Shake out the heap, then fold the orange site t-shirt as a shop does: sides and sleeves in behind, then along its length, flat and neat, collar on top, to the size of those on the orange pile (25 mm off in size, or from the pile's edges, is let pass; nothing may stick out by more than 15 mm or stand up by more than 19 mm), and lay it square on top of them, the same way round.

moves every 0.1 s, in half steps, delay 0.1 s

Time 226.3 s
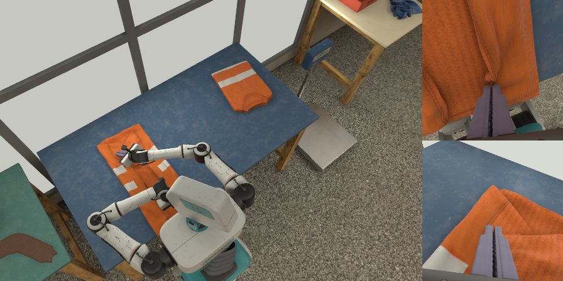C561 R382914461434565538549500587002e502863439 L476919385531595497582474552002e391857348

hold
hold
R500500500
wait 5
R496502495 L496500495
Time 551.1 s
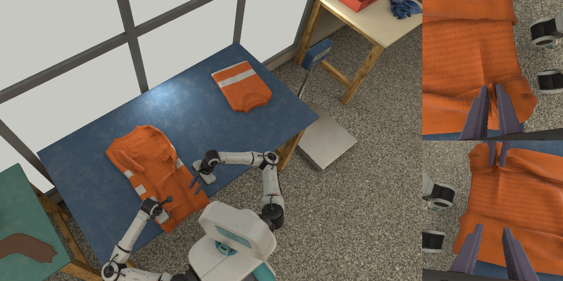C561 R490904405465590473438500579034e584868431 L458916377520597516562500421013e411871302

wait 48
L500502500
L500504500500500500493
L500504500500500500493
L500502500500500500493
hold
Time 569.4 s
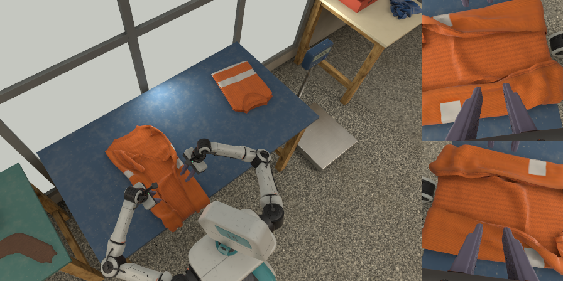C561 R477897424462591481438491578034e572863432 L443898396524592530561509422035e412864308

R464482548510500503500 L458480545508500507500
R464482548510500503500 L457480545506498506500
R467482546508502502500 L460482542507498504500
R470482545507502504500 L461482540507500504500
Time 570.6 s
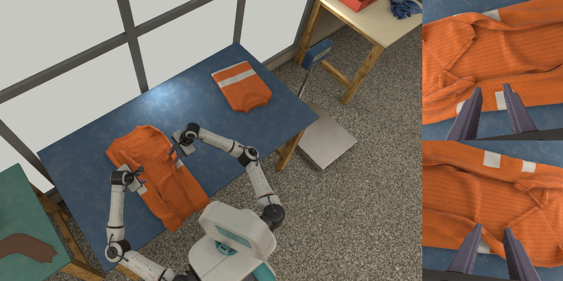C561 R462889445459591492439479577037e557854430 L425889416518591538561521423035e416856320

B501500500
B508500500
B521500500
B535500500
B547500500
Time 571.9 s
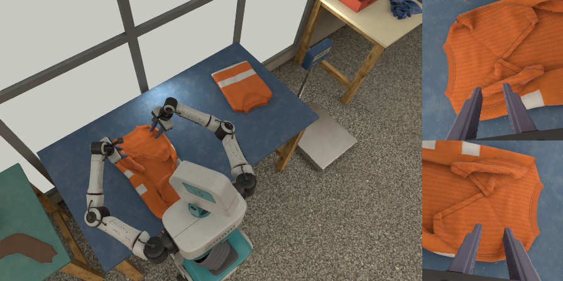C561 R433890482459591492439480577037e528854468 L396889453518591538561520423035e387856358

hold
hold
hold
hold
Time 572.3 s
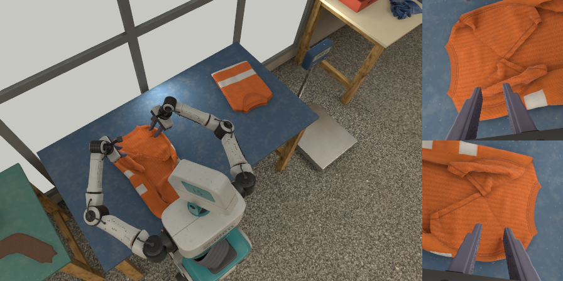C561 R433889482459591492439479577037e528854468 L396889453518591538561521423035e387856357

hold
L506510506498500499500
L512520511496500500500
L516526516496500500500
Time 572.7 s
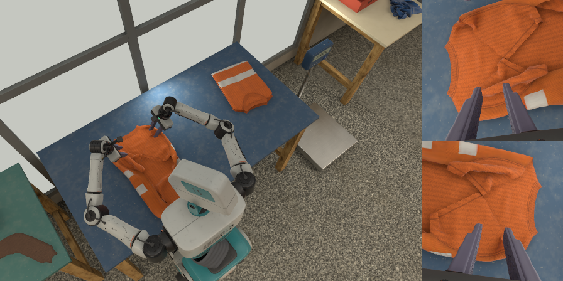C561 R433889482459591492439479577037e528854468 L397891454518591537561520423035e388856359

L518528517496500500500
L518530517496500500500
L519532520495498502500
L520534518493498501500
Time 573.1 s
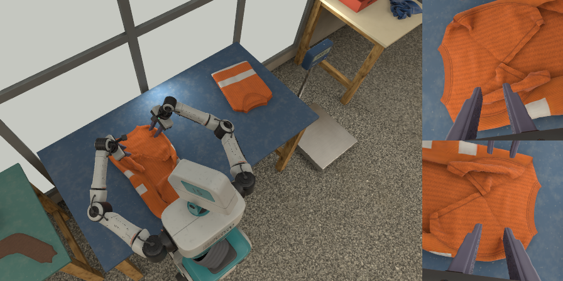C561 R433889482459591492439479577037e528854468 L401897458518592534561517422035e391858364

L520534518493500501500
L516534516493500501500
L514534512493500501500
L511532509494500499500
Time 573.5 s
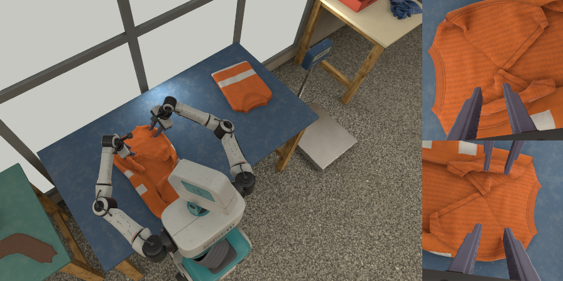C561 R433889482459591492439479577037e528854468 L405905461517594528561512422035e395859370

L508532507494498499500
L506530506496498500500
L505528503497500501500
L503526502497500501500
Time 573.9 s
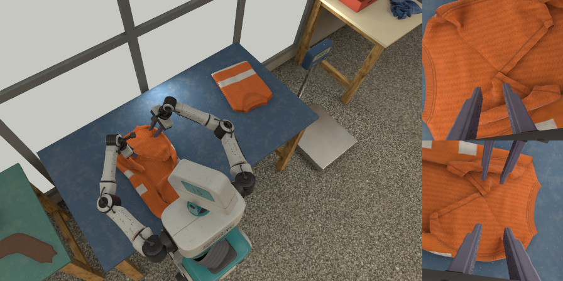C561 R433889482459591492439479577037e528854468 L407911463518595525562509422035e398861372

L503524504497500501500
L503522504
L502520501499500502500
L500516500499500502500
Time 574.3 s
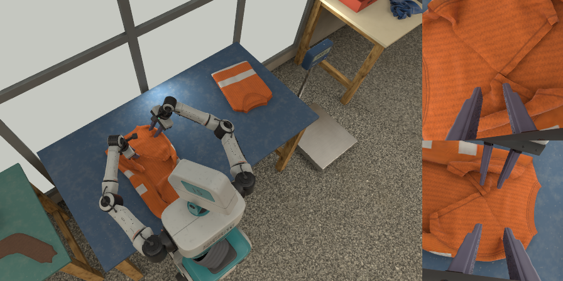C561 R433889482459591492439479577037e528854468 L407917463517596523562508422035e399862373

L502514501497500501500
L500514500
L500510500
hold
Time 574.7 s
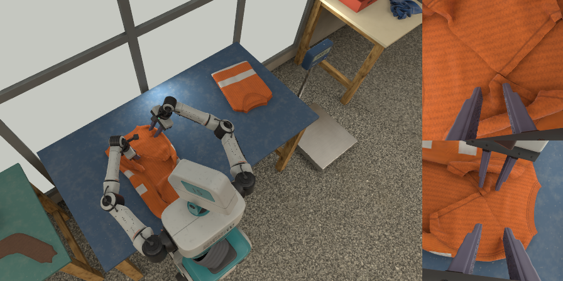C561 R433889482459591492439479577037e528854468 L407920463517596521562507422035e400863374

L500502500
hold
hold
L500500500499500502497
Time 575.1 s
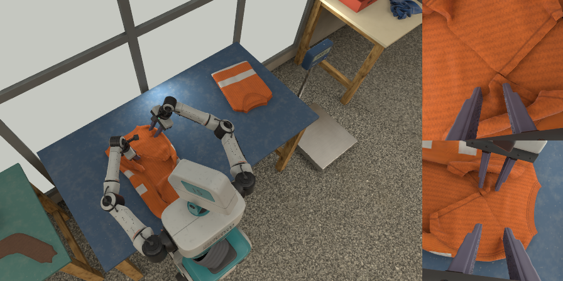C561 R433889482459591492439479577037e528854468 L407920463517596522562507422035e400863374

hold
L500500500500500500490
hold
hold
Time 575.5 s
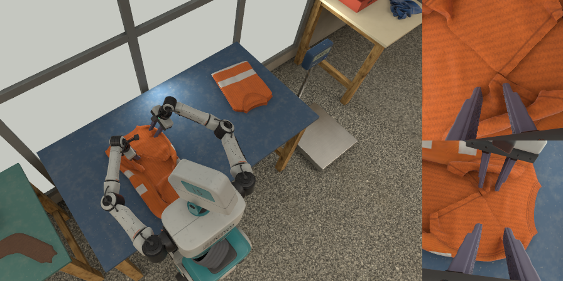C561 R433889482459591492439479577037e528854468 L407920463516596521562507422032e400863374

hold
hold
hold
L500502500500500500493
hold
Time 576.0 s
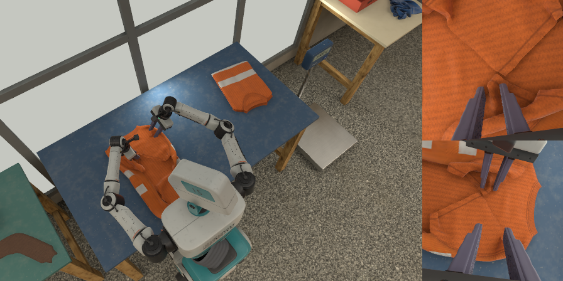C561 R433889482459591492439479577037e528854468 L407920463516596521562507422018e400863374

hold
hold
L500500500500500500494
hold
hold
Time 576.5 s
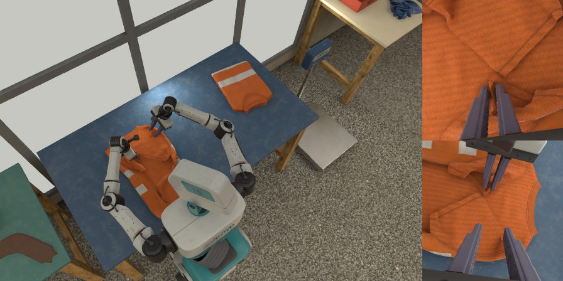C561 R433889482459591492439479577037e528854468 L407920463516596521562507422012e400863374

hold
L500500500500500500494
L500500500500500500494
L500500500500500500495
hold
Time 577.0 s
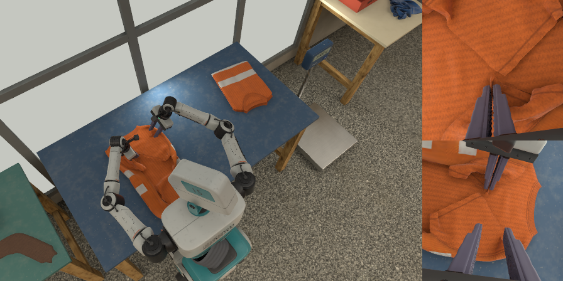C561 R433889482459591492439479577037e528854468 L407920463516596521562507422003e400863374

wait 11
L501502498
hold
hold
hold
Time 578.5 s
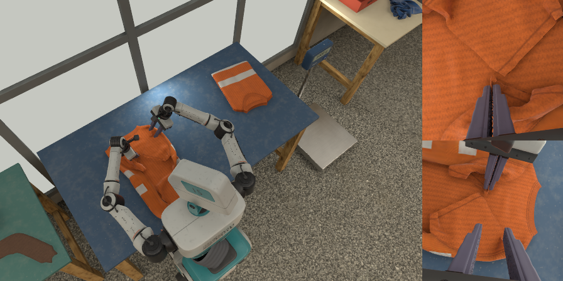C561 R433889482459591492439479577037e528854468 L407921463516596521562507422003e400864374

L500492500
L500484500503500499500
L500480500505500498500
L498478499
L497474498504500497500
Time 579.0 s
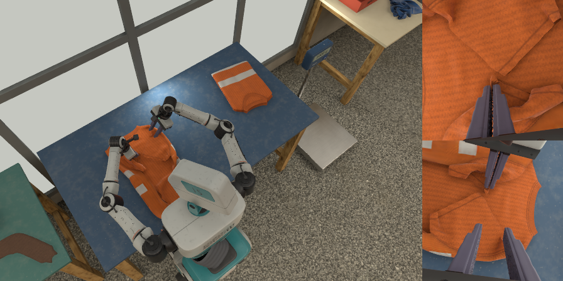C561 R433889482459591492439479577037e528854468 L407917463517596524562508422003e399863372

L497472498505500498500
L496470495505500498500
L496470495505502496500
L494470494506502494500
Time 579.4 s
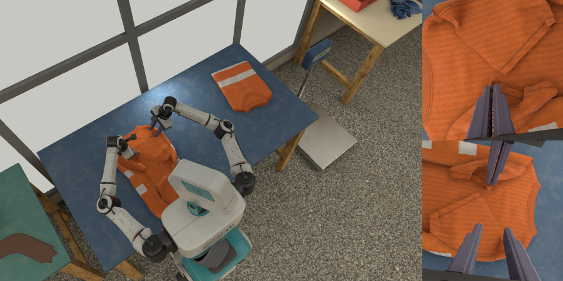C561 R433889482459591492439479577037e528854468 L407911462518595527562510422003e396861370

L492470493507500492500
L490470490505500491500
L488472489505502491500
L488476489506502494500
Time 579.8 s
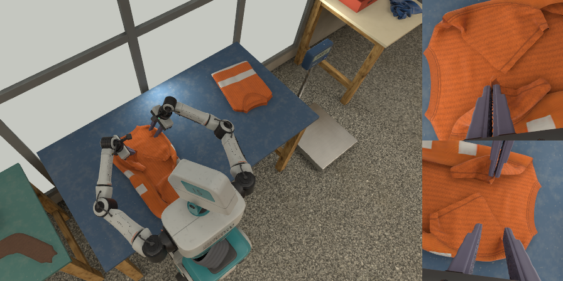C561 R433889482459591492439479577037e528854468 L404904460524592531562510422003e393860366

L488478489506500494500
L490482490504500493500
L491486492503500495500
L496492495
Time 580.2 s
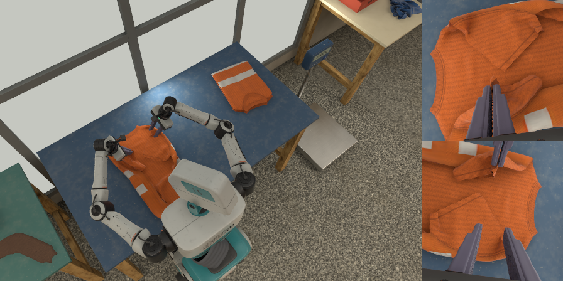C561 R433889482459591492439479577037e528854468 L402900458528590534562510422003e391860363

L498496499
hold
L500500500
hold
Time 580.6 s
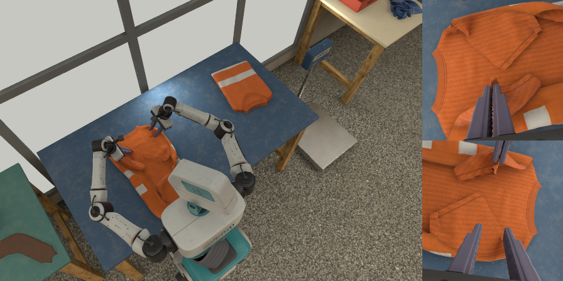C561 R433889482459591492439479577037e528854468 L402899458529589535562510422003e390860363

R498502499
R493508492498500499500 L497496498
R485516485497500496503 L496492495501502498500
R481522480497500496500 L494490494502502497500
R479526479497502496500 L494490494502500497500
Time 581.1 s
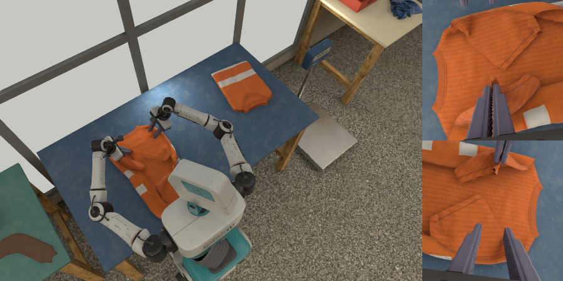C561 R431892480460591491439481577037e525855467 L401898457530589535561510422003e390859362

R478530478496502495500 L494488494502500497500
R476530477495500493500 L492486493503500495500
R476532477495500493500 L491486492503500495500
R478532478497500494504 L491488491503502495500
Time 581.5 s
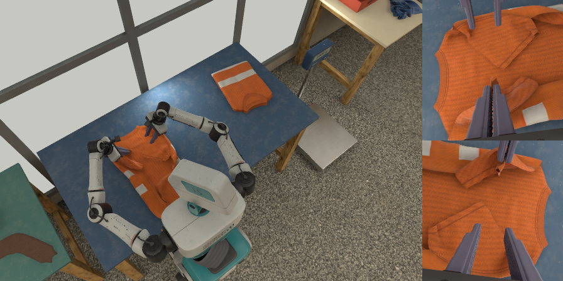C561 R426898475465593488438487578040e519856464 L399895456533587537562510422003e389859360

R481534480496502495500 L492488493503502495500
R482532483496502495500 L492488493503500495500
R483532486497500494500 L492486493503500495500
R484532488498500495500 L493488492503500495500
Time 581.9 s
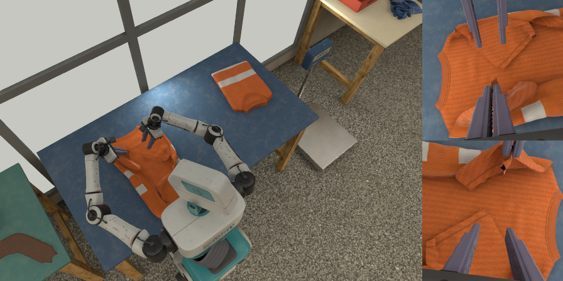C561 R421905471469594485439492579044e512858461 L398892454536585538561509422003e388859358

R485530489497500496500 L491490492503500495500
R487528490497500496500 L492490493501502494500
R491526492498500495500 L494490494501502494500
R492524493498500495500 L496492495503500495500
